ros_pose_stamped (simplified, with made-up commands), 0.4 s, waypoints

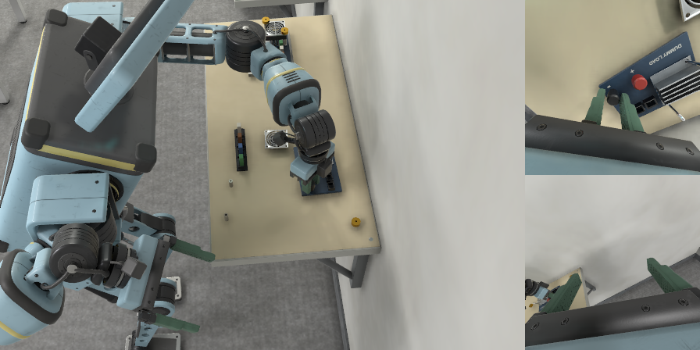R 289 -451 342, 85 -15 -51, -25 -96 -13, 110. L 533 -51 36, 0 0 -100, 69 72 0, 25. Base. Camera 386 -881 1272, 2 57 -82, 100 -8 -3
right_pose: {position: {x: 0.2891, y: -0.4510, z: 0.3416}, orientation: {x: 0.856, y: -0.141, z: 0.497, w: 0.006}}
right_gripper: {position: 0.1100}
left_pose: {position: {x: 0.5335, y: -0.0512, z: 0.0360}, orientation: {x: -0.374, y: -0.928, z: 0.000, w: 0.002}}
left_gripper: {position: 0.0251}
base: {forward: 0.0000, left: 0.0000, turn_left: 0.000}

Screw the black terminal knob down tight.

right_pose: {position: {x: 0.2882, y: -0.4510, z: 0.3420}, orientation: {x: 0.857, y: -0.141, z: 0.495, w: 0.006}}
left_pose: {position: {x: 0.5337, y: -0.0510, z: 0.0361}, orientation: {x: -0.029, y: -1.000, z: 0.000, w: 0.001}}
base: {forward: -0.0003, left: 0.0004, turn_left: 0.000}
